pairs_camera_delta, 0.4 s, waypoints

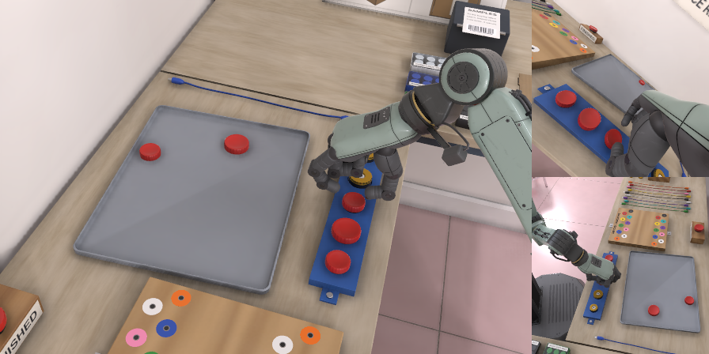R 133 26 924, -5 72 69, -98 -17 11, 22, tips 22 27 128, 23 84 130, 8 53 79, -13 50 70. Camera 681, 5 -72 -69

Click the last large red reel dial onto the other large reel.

position x=-124 y=-75 z=+58 grip=+8 thumb thumb_x=+0 thumb_y=-5 thumb_z=+1 index index_x=+0 index_y=+6 index_z=+0 middle middle_x=+0 middle_y=-1 middle_z=+11 ring ring_x=+0 ring_y=-1 ring_z=+9
